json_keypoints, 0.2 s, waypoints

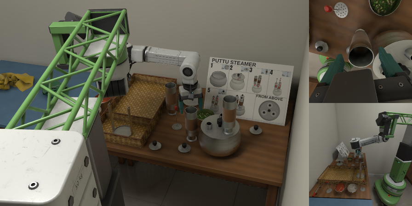R 601 -268 186, 0 0 -100, 29 -96 0, 80. Base. Camera -796 -369 1249, 79 15 -59, 13 -99 -8
{"arm": {"points": [600.8, -267.7, 305.9, 586.8, -219.7, 185.9, 615.5, -315.6, 186.0]}, "base": [0.0, 0.0, 0.000]}

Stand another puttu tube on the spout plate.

{"arm": {"points": [600.0, -268.2, 278.6, 591.9, -239.4, 158.6, 609.0, -296.9, 158.6]}, "base": [0.0, 0.1, 0.000]}
